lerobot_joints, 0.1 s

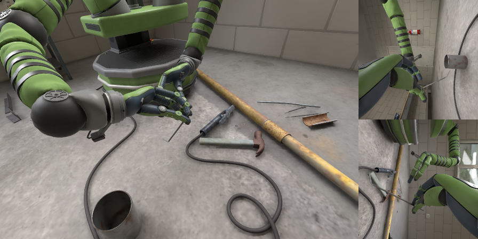R joints 63 98 80 59 144 -78 19, 702 -337 287, 61 62 -49, -60 77 21, 2, tips 15 33 146, 23 49 144, 6 50 144. L joints -13 92 12 85 -46 -57 -73, 622 -279 265, 79 -46 -41, 30 87 -40, 40, tips 15 -14 147, 23 -69 144, 6 -68 144. Torso joints 23. Camera 950 -550 535, -62 49 -61, 67 73 -9
{"right_j1.pos": 62.6, "right_j2.pos": 97.6, "right_j3.pos": 80.3, "right_j4.pos": 58.6, "right_j5.pos": 144.4, "right_j6.pos": -78.3, "right_j7.pos": 18.8, "right_grip.pos": 1, "right_thumb_x.pos": 15.1, "right_thumb_y.pos": 33.0, "right_thumb_z.pos": 146.4, "right_index_x.pos": 23.5, "right_index_y.pos": 49.2, "right_index_z.pos": 143.9, "right_middle_x.pos": 6.3, "right_middle_y.pos": 50.1, "right_middle_z.pos": 143.7, "left_j1.pos": -12.6, "left_j2.pos": 92.5, "left_j3.pos": 12.4, "left_j4.pos": 84.8, "left_j5.pos": -45.5, "left_j6.pos": -56.9, "left_j7.pos": -72.6, "left_grip.pos": 34, "left_thumb_x.pos": 14.9, "left_thumb_y.pos": -13.5, "left_thumb_z.pos": 146.5, "left_index_x.pos": 23.3, "left_index_y.pos": -68.6, "left_index_z.pos": 143.5, "left_middle_x.pos": 6.4, "left_middle_y.pos": -68.4, "left_middle_z.pos": 143.6, "t1.pos": 23.4}

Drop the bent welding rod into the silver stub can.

{"right_j1.pos": 68.5, "right_j2.pos": 96.2, "right_j3.pos": 81.0, "right_j4.pos": 63.4, "right_j5.pos": 142.0, "right_j6.pos": -70.2, "right_j7.pos": 17.8, "right_grip.pos": 0, "right_thumb_x.pos": 16.0, "right_thumb_y.pos": 40.8, "right_thumb_z.pos": 146.1, "right_index_x.pos": 21.5, "right_index_y.pos": 44.3, "right_index_z.pos": 141.0, "right_middle_x.pos": 6.1, "right_middle_y.pos": 47.0, "right_middle_z.pos": 142.3, "left_j1.pos": -10.2, "left_j2.pos": 88.8, "left_j3.pos": 11.3, "left_j4.pos": 94.2, "left_j5.pos": -45.3, "left_j6.pos": -61.4, "left_j7.pos": -76.1, "left_grip.pos": 34, "left_thumb_x.pos": 15.0, "left_thumb_y.pos": -12.7, "left_thumb_z.pos": 146.5, "left_index_x.pos": 23.3, "left_index_y.pos": -68.9, "left_index_z.pos": 143.5, "left_middle_x.pos": 6.6, "left_middle_y.pos": -68.0, "left_middle_z.pos": 143.6, "t1.pos": 23.3}
